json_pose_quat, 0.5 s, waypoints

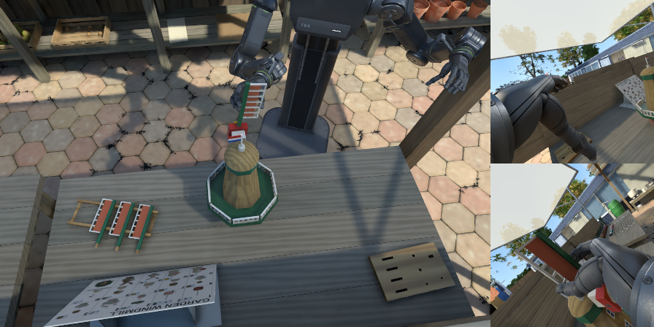R 630 -150 465, 93 36 2, 35 -92 14, 49, tips 14 9 105, 21 71 105, 7 71 105, -8 36 47, -19 35 43. L 380 374 432, 60 -45 -66, -76 -7 -64, 81, tips 13 24 95, 18 -103 96, 4 -104 97, -11 -104 94, -24 -101 75. Base. Camera 1183 -27 1123, -49 -12 -87, -25 97 1
{"right": {"position": [0.630, -0.150, 0.465], "rotation": [0.081, -0.677, -0.176, -0.710], "gripper": 0.049, "thumb": [0.014, 0.009, 0.105], "index": [0.021, 0.071, 0.105], "middle": [0.007, 0.071, 0.105], "ring": [-0.008, 0.036, 0.047], "little": [-0.019, 0.035, 0.043]}, "left": {"position": [0.380, 0.374, 0.432], "rotation": [0.079, -0.610, 0.677, -0.405], "gripper": 0.081, "thumb": [0.013, 0.024, 0.095], "index": [0.018, -0.103, 0.096], "middle": [0.004, -0.104, 0.097], "ring": [-0.011, -0.104, 0.094], "little": [-0.024, -0.101, 0.075]}, "base": [0.000, 0.000, 0.000]}

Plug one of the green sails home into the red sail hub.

{"right": {"position": [0.632, -0.152, 0.450], "rotation": [0.082, -0.679, -0.175, -0.709], "gripper": 0.034, "thumb": [0.018, 0.056, 0.086], "index": [0.018, 0.045, 0.100], "middle": [0.005, 0.046, 0.098], "little": [-0.018, 0.035, 0.043]}, "left": {"position": [0.381, 0.373, 0.432], "rotation": [0.079, -0.610, 0.677, -0.404], "thumb": [0.013, 0.025, 0.095], "middle": [0.004, -0.103, 0.097], "little": [-0.024, -0.100, 0.076]}}
